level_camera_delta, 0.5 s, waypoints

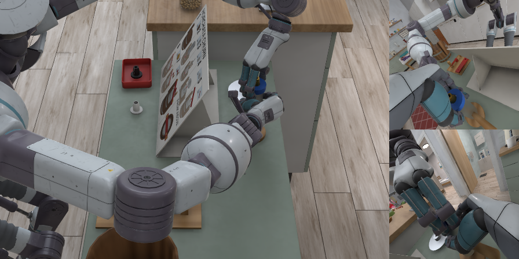R 182 1115 1271, -23 49 84, 96 -2 27, 41, tips 24 26 153, 30 87 154, 6 88 154. L 179 1054 1275, 0 100 1, 54 -1 84, 65, tips 22 -15 153, 30 -100 155, 6 -101 155. Base. Camera 2013, 0 70 72, 100 0 0

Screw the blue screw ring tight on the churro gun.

R499508500499500502485t503550480i500467488m500482494 L502499498498389500499t500501500i500500500m500500500 B500500500
